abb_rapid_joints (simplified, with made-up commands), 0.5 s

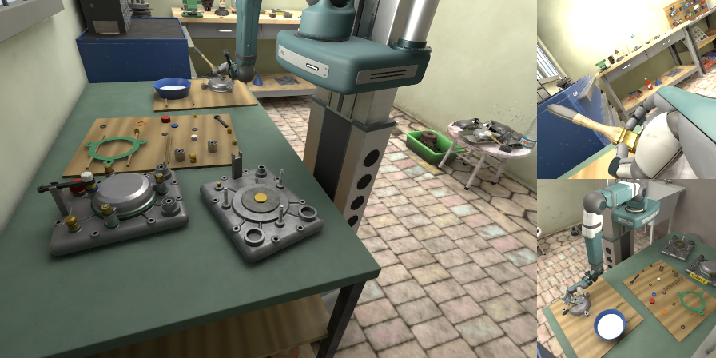R joints 87 76 99 -72 78, 132 -631 880, 63 -72 -30, -74 -67 3, 11, tips 16 27 108, 18 63 109, 6 45 62. Torso joints 747. Base. Camera 558 629 1251, -41 -69 -59, -88 47 6
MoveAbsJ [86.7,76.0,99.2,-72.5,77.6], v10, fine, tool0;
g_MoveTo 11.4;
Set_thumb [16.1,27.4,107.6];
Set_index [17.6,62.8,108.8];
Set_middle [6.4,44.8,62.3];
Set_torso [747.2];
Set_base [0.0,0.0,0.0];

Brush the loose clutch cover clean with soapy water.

MoveAbsJ [85.2,75.4,103.7,-76.2,77.9], v80, fine, tool0;
g_MoveTo 0.0;
Set_thumb [15.7,36.9,102.2];
Set_index [20.4,47.2,99.3];
Set_middle [6.4,44.9,62.2];
Set_base [0.1,0.0,0.0];
